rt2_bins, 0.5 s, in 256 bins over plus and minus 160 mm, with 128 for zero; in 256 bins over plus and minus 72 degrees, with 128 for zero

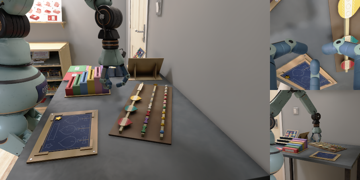R 384 -237 81, 1 -5 -100, 40 -91 5, 28, tips 0 -22 133, 19 11 132, -19 11 132. Base. Camera 349 -848 336, 18 90 -40, 98 -19 2

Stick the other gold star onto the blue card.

0 207 178 122 129 129 134 205 128 128 128 128 128 128 128 128 128 128 128 128
